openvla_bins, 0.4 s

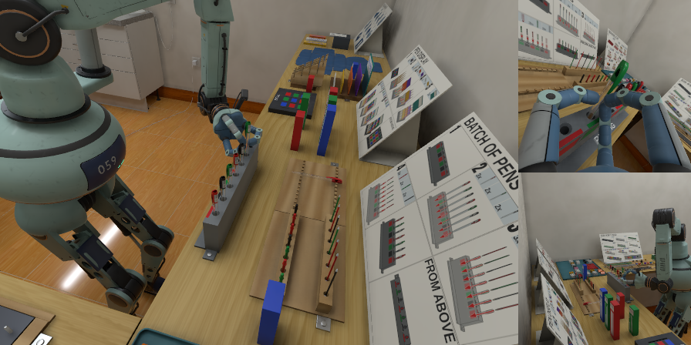R -33 -66 672, 43 59 -68, -90 23 -37, 6, tips 0 -17 133, 7 4 133, -7 5 132. Base. Camera 1270, 6 -78 -62

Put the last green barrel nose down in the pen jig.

128 128 128 128 128 128 44 128 123 129 137 133 130 118 134 130 128 128 128
